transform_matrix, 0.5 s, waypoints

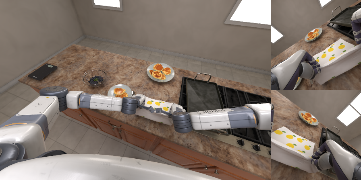R 434 -163 1029, 9 4 -100, 95 -29 7, 0, tips 16 35 125, 20 50 125, 7 50 126, -12 47 122, -27 49 109. L 468 18 1028, 5 -12 -99, -98 19 -7, 0, tips 17 -38 125, 22 -53 126, 5 -50 125, -12 -47 121, -27 -49 109. Base. Head 9 52. Camera 125 11 1629, 62 9 -78, 15 -99 0
right matrix: 0.285 0.955 0.087 0.434 0.957 -0.289 0.036 -0.163 0.060 0.073 -0.996 1.029; gripper: 0.000; thumb: 0.016 0.035 0.125; index: 0.020 0.050 0.125; middle: 0.007 0.050 0.126; ring: -0.012 0.047 0.122; little: -0.027 0.049 0.109
left matrix: -0.193 -0.980 0.051 0.468 -0.976 0.186 -0.115 0.018 0.104 -0.072 -0.992 1.028; gripper: 0.000; thumb: 0.017 -0.038 0.125; index: 0.022 -0.053 0.126; middle: 0.005 -0.050 0.125; ring: -0.012 -0.047 0.121; little: -0.027 -0.049 0.109
base: 0.000 0.000 0.000
head: 0.149 0.900

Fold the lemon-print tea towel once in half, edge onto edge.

right matrix: 0.346 0.938 -0.012 0.378 0.938 -0.346 0.034 -0.153 0.028 -0.023 -0.999 0.955; thumb: 0.020 0.069 0.108; index: 0.019 0.032 0.117; middle: 0.005 0.039 0.120
left matrix: -0.182 -0.982 -0.046 0.411 -0.978 0.185 -0.097 0.028 0.103 0.027 -0.994 0.952; thumb: 0.019 -0.070 0.109; index: 0.019 -0.031 0.116; middle: 0.005 -0.042 0.121
head: 0.145 0.898
